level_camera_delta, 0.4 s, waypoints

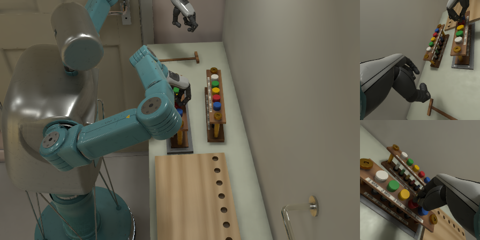R -2 927 997, 2 100 1, 100 -2 8, 0, tips 11 49 120, 22 44 124, 2 53 124. L 22 854 1326, 0 100 0, -81 0 59, 19, tips 17 -23 106, 17 -71 107, 6 -43 75. Base. Camera 1066, 0 72 70, 100 0 0

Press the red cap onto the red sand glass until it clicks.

R498505500499500502500t501494501i503506502m500501501 L501501500500500500499t501500500i500500500m500500500 B500500500
